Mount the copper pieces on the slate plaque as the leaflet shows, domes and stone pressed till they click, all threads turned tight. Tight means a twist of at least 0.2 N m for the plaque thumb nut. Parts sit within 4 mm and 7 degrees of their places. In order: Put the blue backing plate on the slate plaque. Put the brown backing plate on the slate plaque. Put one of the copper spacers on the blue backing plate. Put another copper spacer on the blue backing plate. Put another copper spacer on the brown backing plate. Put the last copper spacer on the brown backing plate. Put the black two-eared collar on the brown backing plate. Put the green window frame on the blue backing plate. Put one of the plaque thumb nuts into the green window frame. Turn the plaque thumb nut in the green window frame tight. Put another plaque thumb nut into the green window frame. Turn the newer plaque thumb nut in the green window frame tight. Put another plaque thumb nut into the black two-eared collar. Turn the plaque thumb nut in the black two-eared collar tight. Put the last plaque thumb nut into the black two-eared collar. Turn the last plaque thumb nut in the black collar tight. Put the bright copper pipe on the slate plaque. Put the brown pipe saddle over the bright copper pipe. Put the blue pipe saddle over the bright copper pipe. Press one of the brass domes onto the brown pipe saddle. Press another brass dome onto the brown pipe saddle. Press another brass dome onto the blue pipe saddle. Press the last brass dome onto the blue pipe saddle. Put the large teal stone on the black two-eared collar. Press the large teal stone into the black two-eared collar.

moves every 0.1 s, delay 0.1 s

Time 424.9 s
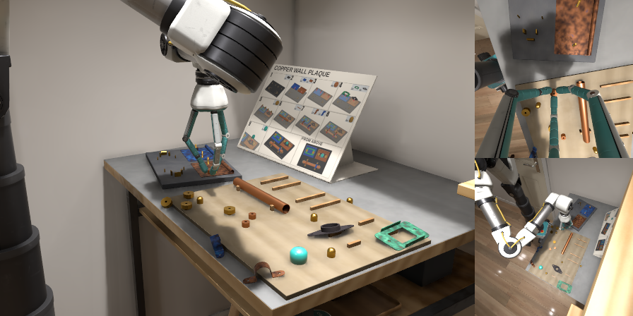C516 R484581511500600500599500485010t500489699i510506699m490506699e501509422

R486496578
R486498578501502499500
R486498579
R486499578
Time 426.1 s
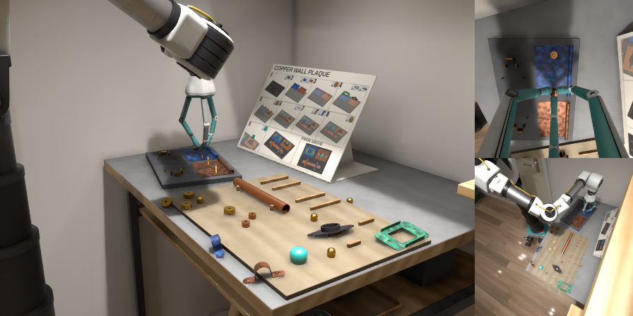C516 R474585567500600500598500482010t500489699i510506699m490506699e483511476

R498499500i489491496m512491495
hold
hold
hold
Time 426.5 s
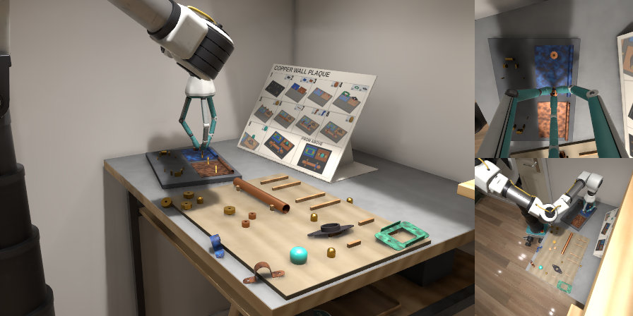C516 R474585567500600500598500482010t500489699i510505699m489506699e483511476

hold
R499498500
R499499500i488493495
R499502500
R499504500
R499506500
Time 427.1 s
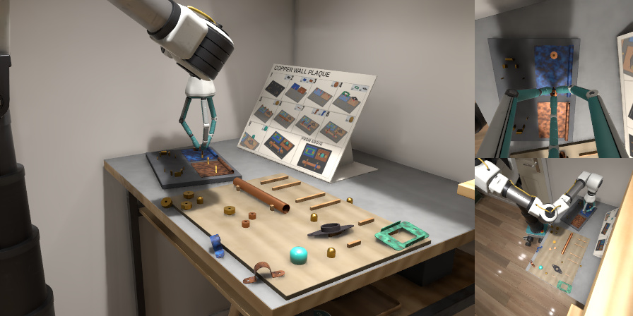C516 R474586567500600500598500482010t500489699i510506699m489506699e483511476

R499506500
R499506500
R499505500
R499505500
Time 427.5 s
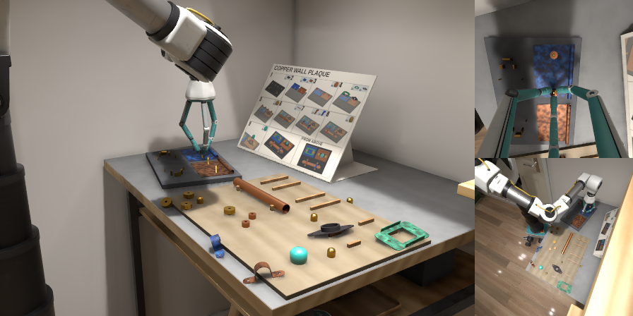C516 R474588567500600500598500481010t500489699i510506699m489506699e482512476

R499506500t500505499i494496498m506496498
R499506500t500501500i500500501m500500501
R499505500t500499500i501500500m499500500
Rt500499500i501501500m499501500
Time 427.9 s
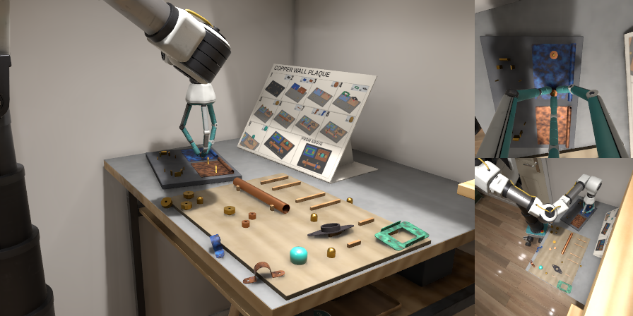C516 R474591568500600500598500482013t500488699i511507700m488507700e481513476

Rt500498499i502501499m498501499
Rt500497499i502501499
Rt500494500i506503500m495503500
Rt500494501
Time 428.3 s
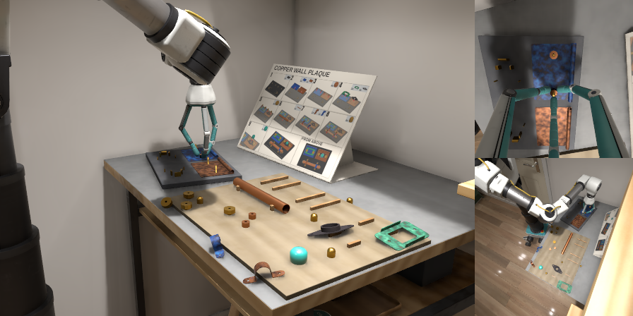C516 R474591568500600500598500482020t500484699i514508699m486508699e481513476

hold
hold
R499488498
R500478493
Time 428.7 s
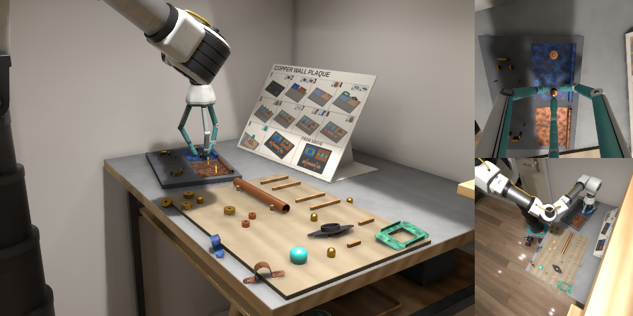C516 R474590567500600500598500482028t500480699i517510700m482510700e482513476

R506472476
R513473457e529497460
R519481439e533499443
R522488429499499500500e532499433
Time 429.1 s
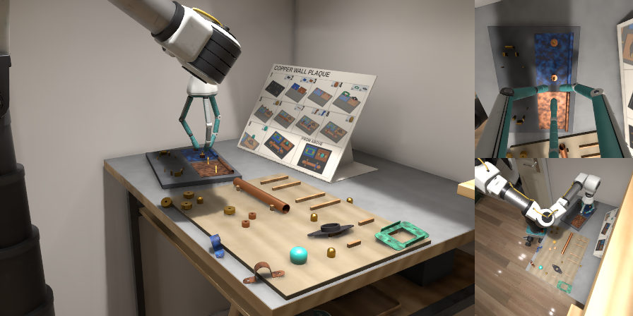C516 R478582556501600501598500482028t500480699i517510700m482510700e490512464

R523494425e527498428
R523497424499499500500e523495426
R523498424499499500500e520491425
R523499424
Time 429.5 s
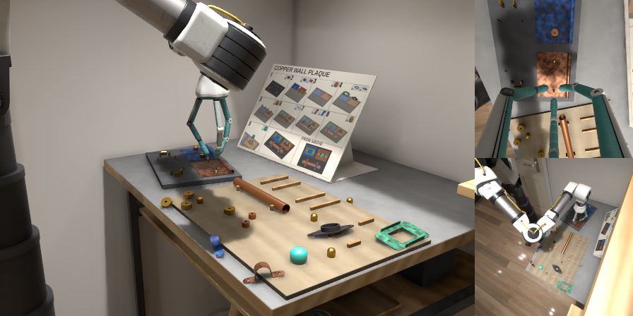C516 R487581530501600501598499483028t500480699i517510700m482510700e499511439

R523499424499498501500
R523499424
R523499424
R523499424499499500500
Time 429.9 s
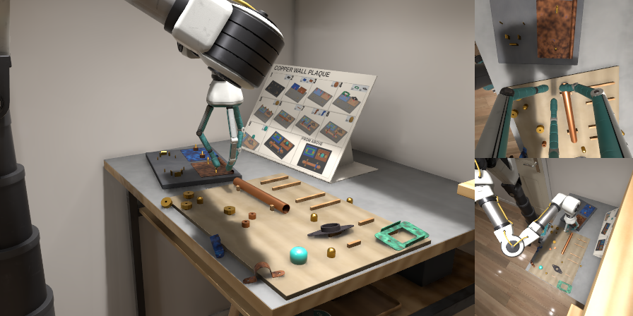C516 R496581504500600501599500484028t500480699i517510700m482510700e503504413

R523499424e500458427
R522500424
R521502429500499500500
R519505437
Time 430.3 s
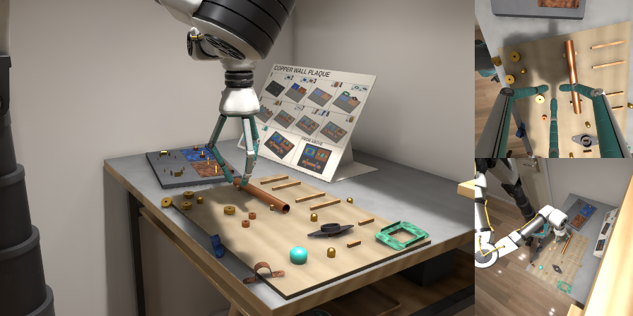C516 R504581479500600500599500485028t500480699i517510700m482510700e502490389

R514510455
R508513472
R503511487
hold
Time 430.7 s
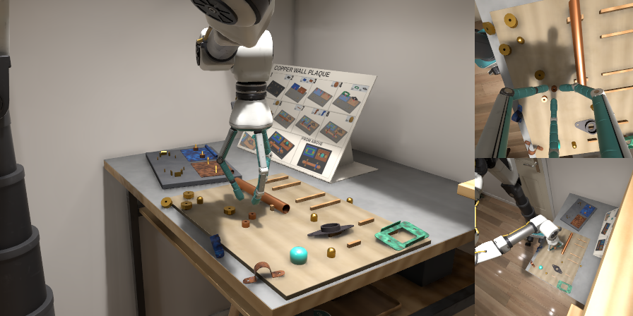C516 R508585466500600501599500486028t500480699i517510700m482510700e500483380

hold
hold
hold
R499504500499500500500
R499510500
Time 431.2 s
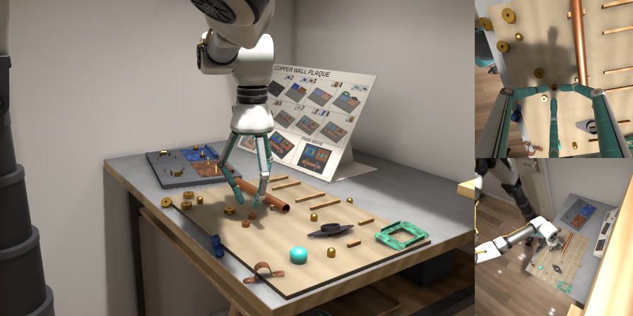C516 R509586466500600500599500486028t500480699i517510700m482510700e500483380

R499515500
R499516501
R499513501
R499509500t500503500i497499500m502499500
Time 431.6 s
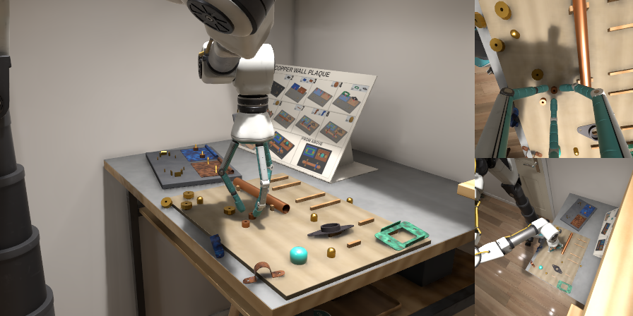C516 R509592466500600499599500486028t500480699i517510700m482510700e500487381

R499505500t500505500i495497500m504498500
Rt500505500
R498501500t500505500i495497500m504497500
Rt500505500i495497500m504497500
